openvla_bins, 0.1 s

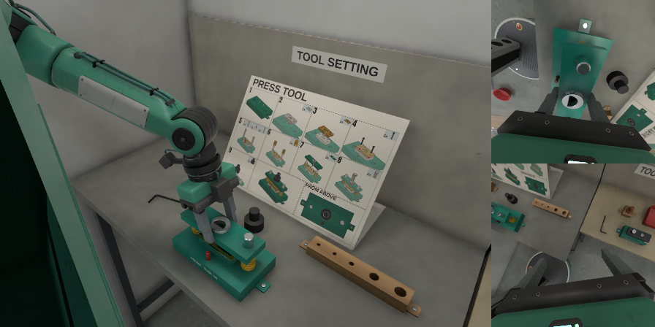R 284 143 244, 7 51 85, 99 8 -13, 110. L -51 127 638, 19 89 42, 65 -43 62, 56. Base. Camera 555, 0 -83 -56

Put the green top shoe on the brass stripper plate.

128 128 128 128 128 128 255 128 128 128 128 128 128 95 128 128 128
